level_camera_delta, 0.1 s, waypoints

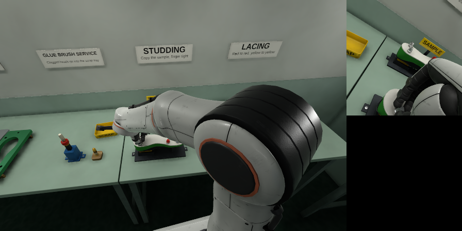R -165 614 506, -1 100 0, 4 0 100, 3, tips 20 52 176, 34 75 178, 8 77 178, -14 61 79, -31 59 72. Base. Camera 761, 0 67 75, 100 0 0

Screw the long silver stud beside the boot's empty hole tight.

R499500502500585498497t502509497i498495498m500497498r500500500l501499501 B500500500
